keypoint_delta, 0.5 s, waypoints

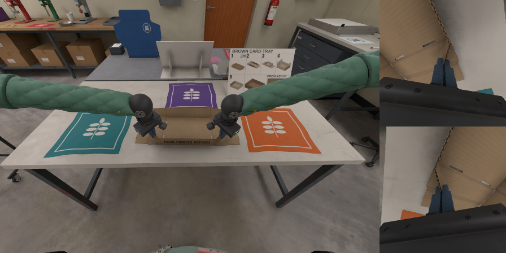R 157 535 467, 0 98 19, -62 -15 77, 2. L -179 534 472, 1 98 19, -65 15 -75, 2. Base. Head 0 45. Camera 587, 0 71 70, 100 0 0

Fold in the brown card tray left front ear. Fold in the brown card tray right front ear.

R486498511502498510499502493 L513498511498498508500501492 B500500500 E500499
